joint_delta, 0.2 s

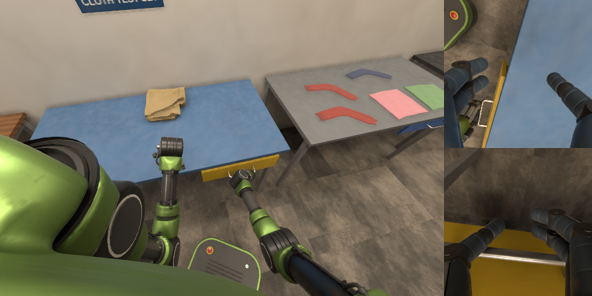R joints -38 17 54 129 57 110, 552 54 680, 26 17 -95, -73 68 -8, 30, tips 0 -24 146, 12 23 147, -12 23 147. L joints 17 -9 130 -19 -82 -156, 419 370 932, 5 5 -100, 70 71 7, 69, tips 0 44 146, 12 -42 147, -12 -43 147. Torso joints 638. Base. Head 20 55. Camera 100 26 1633, 54 20 -82, 34 -94 0

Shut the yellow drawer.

R500509489499498500501t500499500i500499500m500500500 L500500500500500500501t500499500i500500500m500500500 B500500500
